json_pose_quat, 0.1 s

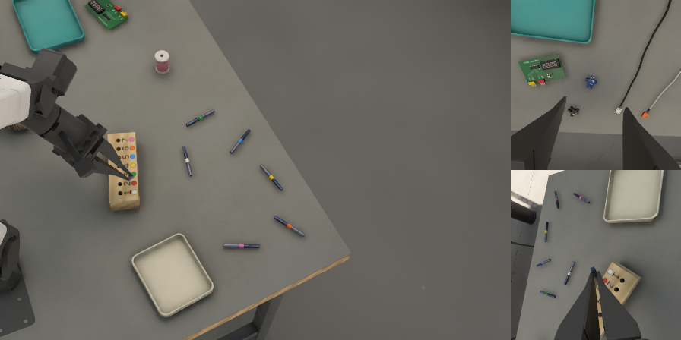R 302 -242 97, 56 -36 -75, -81 -44 -40, 6. L 398 298 121, -2 2 -100, 5 100 2, 75. Camera 208 -768 1068, 27 41 -87, 91 -40 9
{"right": {"position": [0.302, -0.242, 0.097], "rotation": [0.012, -0.770, 0.529, -0.356], "gripper": 0.006}, "left": {"position": [0.398, 0.298, 0.121], "rotation": [0.008, -0.023, -1.000, -0.008], "gripper": 0.075}}

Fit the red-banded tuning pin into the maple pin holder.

{"right": {"position": [0.297, -0.237, 0.099], "rotation": [-0.011, -0.799, 0.471, -0.373], "gripper": 0.000}, "left": {"position": [0.398, 0.297, 0.121]}}
